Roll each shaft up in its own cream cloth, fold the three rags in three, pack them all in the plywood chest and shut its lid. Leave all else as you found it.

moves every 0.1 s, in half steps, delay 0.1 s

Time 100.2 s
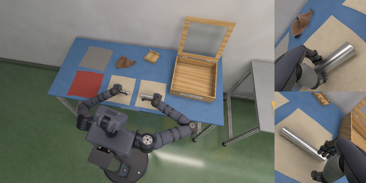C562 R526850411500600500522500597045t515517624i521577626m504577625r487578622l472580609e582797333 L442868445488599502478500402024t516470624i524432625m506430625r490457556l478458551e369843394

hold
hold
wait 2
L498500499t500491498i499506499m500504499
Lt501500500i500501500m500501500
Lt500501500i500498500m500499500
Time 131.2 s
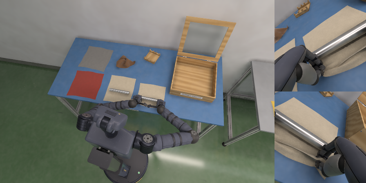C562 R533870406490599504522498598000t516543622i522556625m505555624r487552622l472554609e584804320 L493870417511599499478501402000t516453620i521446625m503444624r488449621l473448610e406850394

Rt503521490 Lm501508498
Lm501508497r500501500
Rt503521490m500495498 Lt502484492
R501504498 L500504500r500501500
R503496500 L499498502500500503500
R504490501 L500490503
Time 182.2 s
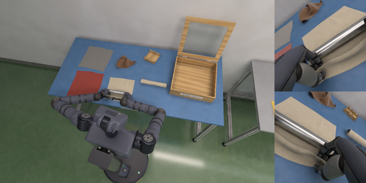C562 R458870425491599506522496597012t516536622i521561624m504564624r488561621l472563609e534827371 L417870434510599500478503402005t516462623i521444625m504441624r487445622l473443610e331803386

Rm500498501 Li500499500
Rt500502500i500499500 Lt500503501
Ri500499500m500498500r500499500l500499500
Rt500502500i500498500r500499500l500499500 Lt500503501
Lt500503501i500499501
Rm500498501r500499500l500499500 Lt500504501
Rt500502500i500499500r500498500l500499500
Ri500499500m500498501l500498500 Lr500501500
Ri500498500 Lm500500501
Rt500502500m500498501r500499500
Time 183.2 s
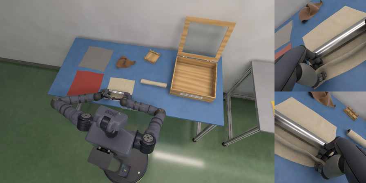C562 R458870425491599506522497597005t516539622i521558624m504560624r488557621l472559609e534827371 L417870434510599500478502402007t516464623i521442625m504441624r487446622l473444610e331803386

Rt500501500r500499500l501499500
Rt500499500r500498500l501498500
Rt499498501
Rt499497501i500500501
Rt499497501i500501501r500499500
Rt500497501l500499500
Rr500499500
Rt500497501
Rt500499501i500499500 Lt499500500i500501499
R500508497t500507498i500495498m500497500 Lt500492498i499506498m500502500
Rt502517494i499490496m500495499 L497506498t501482494i499510496m500505499
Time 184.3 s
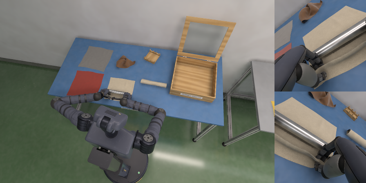C562 R458870425490599505522497597004t516538623i521556625m504558624r488554621l473556609e534827371 L417870434510599500478502402005t515463623i521444625m504441624r487447622l473444610e331803386

Rt502523490i499487495m500492498r500499500l500499500 Lt503477490i499513495m500507498
R500506497 L498506499t503479490m500506498r500501500l500501500
Ri500487495r500499500l500498500 L498508499i499513495l500502500
Rt503520490m500494498r500498500 Lt503481491m500504499r500501500
Rt502521490i499486494l500498500
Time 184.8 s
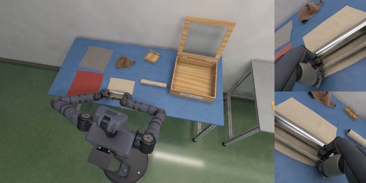C562 R458870425490599505522497597000t516543622i522555625m504555624r488552621l473554609e534827371 L416870434511599500478502402000t515457622i520444625m504446623r488448621l473446610e331803386

R500508497 Lt503480491i500515495m501505499r500501500l500501500
hold
Li500515494l500501500
R501508498 Lt503478490i499515494m500506498r500501500l500502500
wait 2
Lr500501500
Li499516494
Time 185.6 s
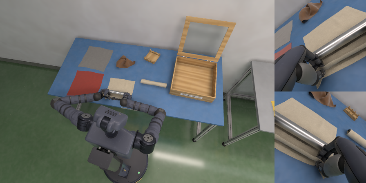C562 R458870425490599506522497597000t515543622i520556625m504554624r488551621l472553609e534827371 L416870434511599500478503402000t515457622i521445626m504447624r488451621l472449610e331803386

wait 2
Lt503477489i498516493m500506498r500501500l500501500
hold
R500502500497500500500 L498504499497500500500
R502494501494500501500 L499494502494500501500
R502484504494500501500 L499486504
R502478504494500501500r500499500 L501480506497500500500
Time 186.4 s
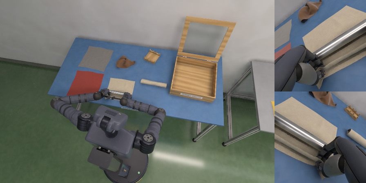C562 R458869426490599503522500598000t515543622i520556625m504554624r488551621l472553609e534826372 L416869434511599498478500402000t515458623i520446626m504448624r488451621l472450610e331802387

R502478507 L502478507
R503480510 L503478510
R504482511497500500500 L503482512496500502500
R505482514493500502500 L505484514493500502500
R505484516490500503500 L505484516490500503500
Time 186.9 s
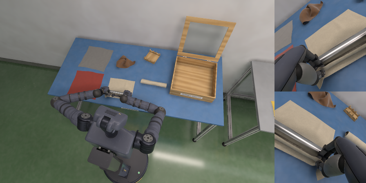C562 R459863428489599499522504597000t515543622i520556625m504554624r488550621l472553609e533823374 L417863437510599494478497403000t515458623i520446626m504448624r488451621l472450610e332801388

R505484516488500503500 L505484516488500503500
R506486518485500503500 L505486519485500503500
R505492519481500505500 L505492519481500505500
R506498522481500505500 L506496522481500505500
R507498523481500505500e490482513 L507498523481500505500
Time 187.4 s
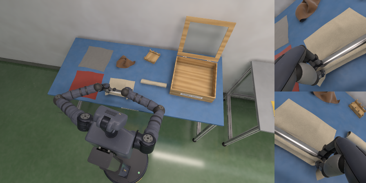C562 R460860433486598483522520596000t515543622i520556625m504554624r488550621l472553609e531820376 L418861442506598479478481404000t515458623i520446626m504448624r488452621l472450610e336802394

R507500523478500506500 L507500523478500506500
R506500522478500506500 L506502522478500506500
R506502522479500507500 L506504522478500506500
R506504522481500505500 L506504522479500507500
R506506522479500504500 L506504522479500507500
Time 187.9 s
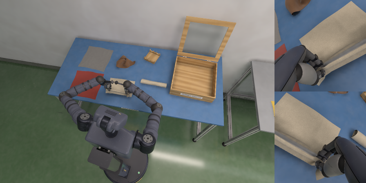C562 R461861438481591464520540590000t515543622i520556625m504554624r488550621l472553609e525817380 L420861447502591459480460410000t515457623i520446626m504448624r488452621l472450610e345805402

R507506523479500504500e475470519 L506504522481500505500
R507506523481500505500e478462518 L506506522481500505500
R507504523482500504500e471464518 L508506522481500505500
R508506522483500502500e464470517 L508506522484500505500
R507506523486500505500e463474515 L506506522488500503500
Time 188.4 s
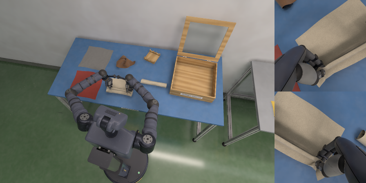C562 R463862444478582447518557580000t515543622i520556625m504554624r488550621l472553609e517808384 L421862453498582443482444419000t515457622i520446626m504448624r488452621l472450610e355807410

R506508522489500504500e460480512 L504508524488500503500
R504510521489500501500e450478509 L504510521488500503500
R505510519489502501500 L505510519488500503500
R505508516490502503500 L505512519489500504500
R504508508493500502500 L505510514492500504500
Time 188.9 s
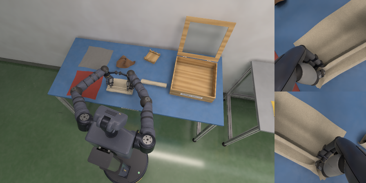C562 R464864449475575438517566573000t515543622i520556625m504554624r488550621l472553609e502803387 L422865459496575433484434427000t515457622i520446626m504448624r488452621l472450610e365808414

R502504504 L504506505
L500502500500500500500
hold
hold
hold
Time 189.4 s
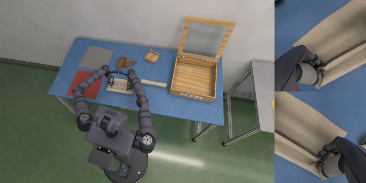C562 R464865450475574437516567573000t515543622i520556625m504554624r488550621l472553609e498802387 L422865459495573432484433428000t515457622i520446626m504448624r488452621l472450610e366808415

hold
hold
R501500498
hold
hold
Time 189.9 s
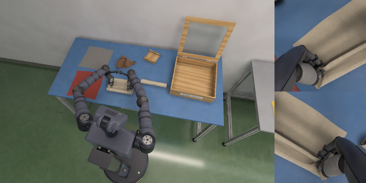C562 R464865450475574437516567573000t515543622i520556625m504554624r488550621l472553609e499802387 L422865459495574432484433428000t515457622i520446626m504448624r488452621l472450610e366808415

R501502506506500499500 L502500504504500498500
R503502510511500496500 L504500508511500496500
R504502511514500495500 L504500511515500497500
R504502511512500497500 L503500510514500495500
R502502507508500499500 L502498504508500496500
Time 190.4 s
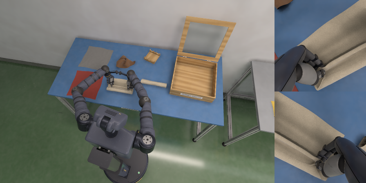C562 R464865452477579444518560578000t515543622i520556625m504554624r488550621l472553609e503803387 L423866461497579439483439423000t515457622i520446626m504448624r488452621l472450610e365808414

hold
hold
hold
L500500500
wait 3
Rt502514494i500490496m500497499r500503501l500502500 Lt503484493i500511495m501502498r500497501l500497500
Rt501500499i500499499m500504500r500509501l500506500 Lt501499499i500501498m500495500r500491501l499491500
Rt500489502i501506500m500508501r500511500l500509500 Lt500510502i500492500m500490501r500490500l500487500
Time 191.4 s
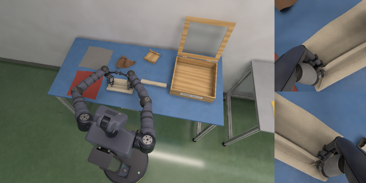C562 R464866453477581445518558579000t515543622i521556625m504554624r488552622l472554609e505804386 L423866462498580440482441421000t515457622i521445626m504447624r488450622l472448610e363809414

Rt500487503i500508501m500509502r500510500l500507500 Lt500513502i500492500m500490501r500487500l500491500
Rt500487503i500508501m500506501r500506500l500507500 Lt500514502i500492500r500492500l500493500
Ri500504501l500505500 Lt500506501i500496500l500496500
Rt500498500i500501500 Li500499500
Rt500501500i500499500
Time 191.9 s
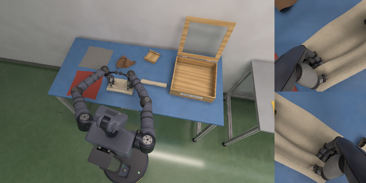C562 R464866453477581445518558579020t515529625i521564626m504564625r488563622l472565609e505804386 L423866462498580440482441421019t515471624i521436625m504437625r488436622l472435610e363809414

Lt500499500
Rt500501500
hold
hold
R502502507507500498500 L502502507508500499500e494490501
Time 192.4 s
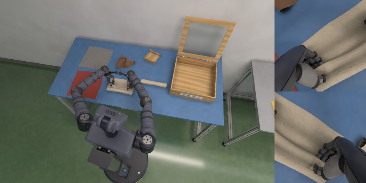C562 R464866453477581445518558579018t515530625i521563625m504564625r488563622l472566609e505804386 L423866462498580440482441421018t515470625i521436625m504437625r488436622l472434610e363809414

R505504514514500495500 L503502515514500498500
R503504515516500495500 L503500515517500498500
R503502515518500496500 L505502514518500496500
R504500511518500496500 L503500512519500495500
R503498510518500496500 L503498510519500495500
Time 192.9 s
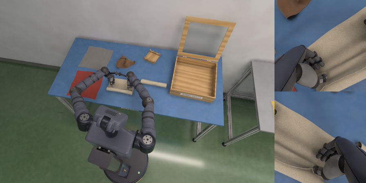C562 R465867457481589458520545587018t515530625i521563625m504564625r488563622l472566609e511805386 L424866466500589454480455413018t515470625i521436625m504437625r488436622l472434610e360807412

R503496510521500496500 L504496508519500495500
R504494508521500496500 L504494508519500495500
R504488505516500495500 L501488506516498495500
R502482501515500497500 L502482501514498495500
R500478500515500497500 L498480499515500497500
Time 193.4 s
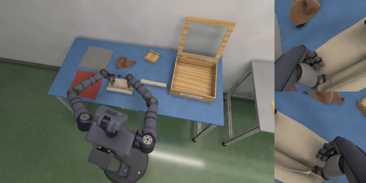C562 R466864460484595475521528594018t515530625i521563625m504564625r488563622l472566609e519805385 L425864469504595469479470407018t515470625i521436625m504437625r488436622l472434610e355807409

R500478497512500497500 L500478497515500497500
R501478498512500497500e522484497 L498478499514500495500
R500480500512500497500 L500480500512500497500
R500488500508500499500 L500488500508500499500
R498496499503500500500
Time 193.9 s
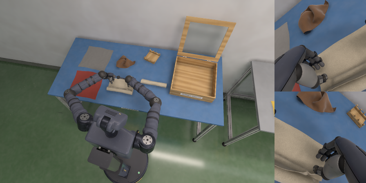C562 R466859460486598486521517596018t515530625i521563625m504564625r488563622l472566609e524802384 L425859469507598481479483404018t515470625i521436625m504437625r488436622l472434610e351806407

hold
R500500500
R504498498500498500500 L501496496501500498500
R521484493502486501500 L506478482511500499500
R539468489504474501500 L511462466523500500500
R550464488506470499500 L517460452528502499500
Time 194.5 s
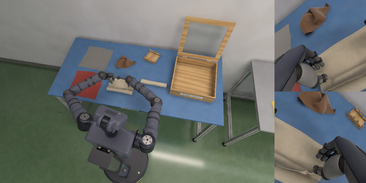C562 R469857459487598486515516598018t515530625i521563625m504564625r488563622l472566609e530801383 L426856467507599487479489403018t515470625i521436625m504437625r488436622l472434610e348805405

R547468486506470499500 L519470444526502500500
R541480486507470498500 L514486440521500499500
R537490488507468498500 L512498439520498498500
R537494488507468498500 L514504437518500499500
R537492485507470498500 L515504438518500499500
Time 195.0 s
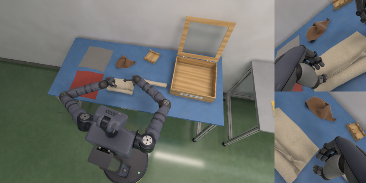C562 R481851456493599489486510598018t515530625i521563625m504564625r488563622l472566609e544800377 L430851452508599510479511403018t515470625i521436625m504437625r488436622l472434610e343806400

R537492485508470496500 L516506437518500499500
R537494485508470496500e536496477 L515508435516500499500
R535494487507470498500e537492475 L514506437516500499500
R537492488507470498500 L514506437518498499500e513526503
R537494485507470498500 L514506437518498499500
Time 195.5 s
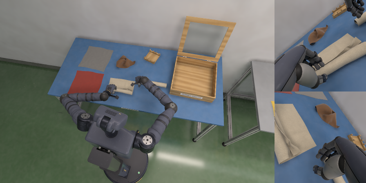C562 R491849453498600496458503591018t515530625i521563625m504564625r488563622l472566609e555799370 L434852435508596527479528406018t515470625i521436625m504437625r488436622l472434610e344812399

R534494486508472499500 L514504443516500499500
R522498492506482499500 L508504463510500500500
L504502488
hold
hold
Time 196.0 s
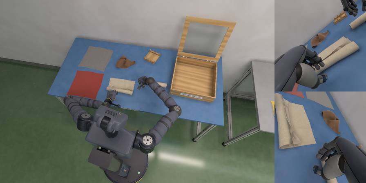C562 R497848451500600500444500583018t515530625i521563625m504564625r488563622l472566609e559800367 L437853426509593536480537409018t515470625i521436625m504437625r488436622l472434610e348818399

hold
Lt515494499i501489502m500495502r500499500
Lt539477491i503460498m499471506r499485503l499495500
Lt549459476i504440487m499440498r498464502l494479498
Lt535447462i504439474m500429484r496438489l490463491
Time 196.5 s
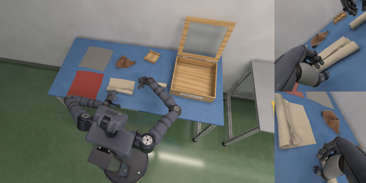C562 R497848451500600500444500583018t515530625i521563625m504564625r488563622l472566609e559800367 L437853426508593536480537409028t542458622i523412627m504419630r487428624l471431610e347818399

Lt504445456i503461477m501442474r496435473l490457482
Lt491463469l493469483
Lt488483486i501491492m501487489l498479484
Lt492496499i500495494m500495494r500495494
L498504499t496499501i500497496r500498498l500494494
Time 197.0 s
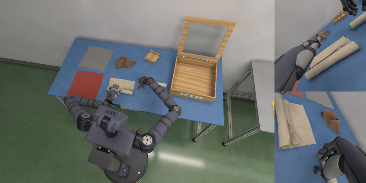C562 R497848451500600500444500583018t515530625i521563625m504564625r488563622l472566609e559800367 L437853426508593536480537409029t558397574i527358599m504348604r483356599l460381589e347818399

L501520493506500499500
L503538490512500497500m500501500
L503548487512500497500m500497496
L504550485512500497500
L505548486514500495500
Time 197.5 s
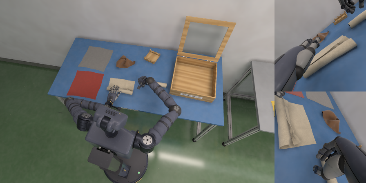C562 R497848451500600500444500583018t515530625i521563625m504564625r488563622l472566609e559800367 L437861424510590543480544413027t555396575i527357597m504351607r483355597l460377585e348824395

L504548488512500497500e510528487
L504548488512500497500e510526490
L505550491511500499500e510526487
L504550498506500499500e509520489
L502544504m500501500e506514495
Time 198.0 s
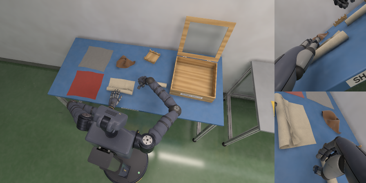C562 R497848451500600500444500583018t515530625i521563625m504564625r488563622l472566609e559800367 L439874422512584553481554418028t555396575i527357597m504350606r483355597l460377585e351832392

L502526504m500497496
L500508503m500496495
L500500500
hold
L500500503
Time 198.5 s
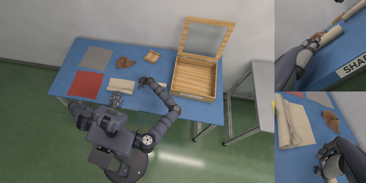C562 R497848451500600500444500583018t515530625i521563625m504564625r488563622l472566609e559800367 L439879422512584553482554418028t555396575i527357597m504350606r483355597l460377585e351833391

L503500512
L506498525m500501500
L508498529m500497496
L506500528
L506500528
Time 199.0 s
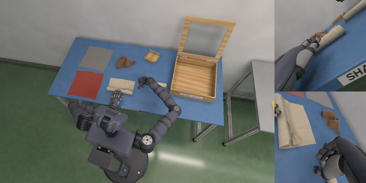C562 R497848451500600500444500583018t515530625i521563625m504564625r488563622l472566609e559800367 L440879428512584553482554418027t555396575i527357597m504351608r483355597l460377585e352832393

L508498529
L506500528
L506500528e506490512
L506498528
L508500529
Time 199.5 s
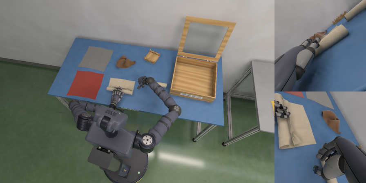C562 R497848451500600500444500583018t515530625i521563625m504564625r488563622l472566609e559800367 L442879436512584553482554418028t555396575i527357597m504350606r483355597l460377585e354830396

L506500528
L506498528
L506498528
L508500526
L505500516
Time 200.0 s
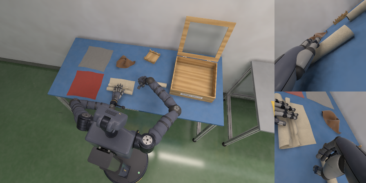C562 R497848451500600500444500583018t515530625i521563625m504564625r488563622l472566609e559800367 L444879443512584553481554418028t555396575i527357597m504350606r483355597l460377585e356829398

hold
hold
hold
hold
L500504500
L500506500
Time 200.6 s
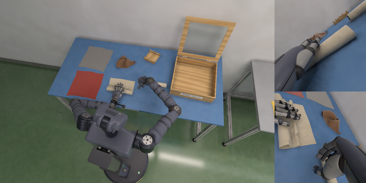C562 R497848451500600500444500583018t515530625i521563625m504564625r488563622l472566609e559800367 L444879445512584553482554418028t555396575i527357597m504350606r483355597l460377585e356830398

L500506500
L500506500
L500506500
hold
L500506500500500500500
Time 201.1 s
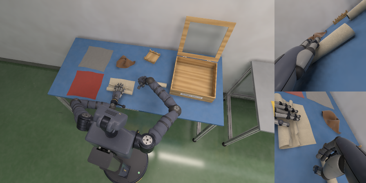C562 R497848451500600500444500583018t515530625i521563625m504564625r488563622l472566609e559800367 L444881445512584553482555418027t555396574i527357597m504350606r483355597l460377585e356830397

Lt501500500
hold
Lt501501501
L500502500t502502501
Lt501502502
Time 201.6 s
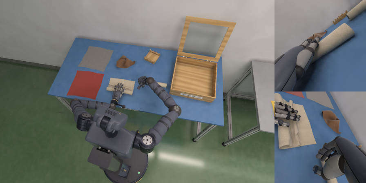C562 R497848451500600500444500583018t515530625i521563625m504564625r488563622l472566609e559800367 L444881445512584553482555418027t555395573i527357597m504350606r483355597l460377585e356830397

hold
hold
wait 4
L498504493t502501502
L494504485
L495506481
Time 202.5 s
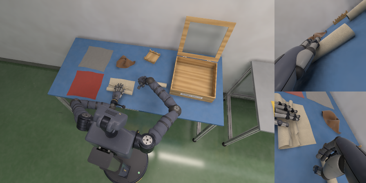C562 R497848451500600500444500583018t515530625i521563625m504564625r488563622l472566609e559800367 L444881443512584553482555418028t557396574i527357597m504350606r483355597l460377585e356831397

L495506481
L495506481
L495506481
L493506479t500501502
L493506479
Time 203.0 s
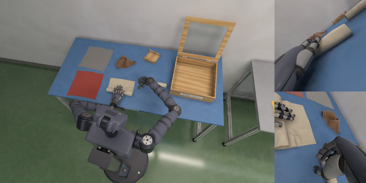C562 R497848451500600500444500583018t515530625i521563625m504564625r488563622l472566609e559800367 L443881438513583554482555418028t557396574i527357597m504350606r483355597l460377585e354832395

L495506481
L495506481t500501502
L495506481t499501502m500497495
L495506481t499500501m500500499
L493506479t499499499m500500498l500501501
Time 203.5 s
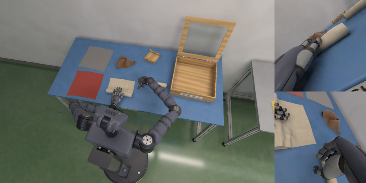C562 R497848451500600500444500583018t515530625i521563625m504564625r488563622l472566609e559800367 L441882433512583554482555419030t556397576i527357597m504348604r483355597l460376584e353833393

L494506478m500499497
L494508478t500499498m500499497
L495508481m500499496
L495508481m500498495l500502502
L495506481m500496492
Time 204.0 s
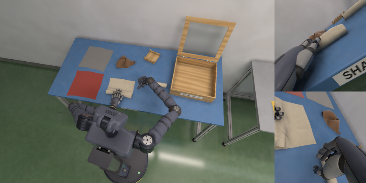C562 R497848451500600500444500583018t515530625i521563625m504564625r488563622l472566609e559800367 L440883427512583554481555419029t556396574i527357597m504347602r483355597l460375583e352834391

L495506481m500499499l500503504
L495506481l500503504
L495506486i500501502m500503505r500501501
hold
Li500503504
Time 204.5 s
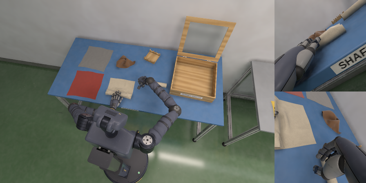C562 R497848451500600500444500583018t515530625i521563625m504564625r488563622l472566609e559800367 L439883424512583554482555419031t556396574i527354594m504347601r483354596l460378586e352835389

hold
Li500504505r500502503l500501501
L500500500490500503500r500503503l500501500
L499496502482500504500i500504505
L500498503476500504500i500505505
L500500503475500506500i500505505l500499500
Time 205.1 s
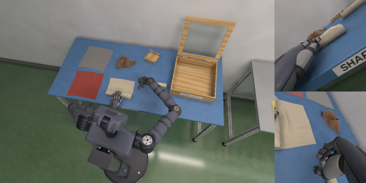C562 R497848451500600500444500583018t515530625i521563625m504564625r488563622l472566609e559800367 L439882424511587548481550415030t556396574i527355595m504347602r483355597l460378586e351833390

L500500503474502508500l500500501
L499502504472502506500i500505506r499503503l500501501
L500502503472500506500i500506506r499503504
L500502503472500506500i500506507l500503503
L501506506474500505500l500504504
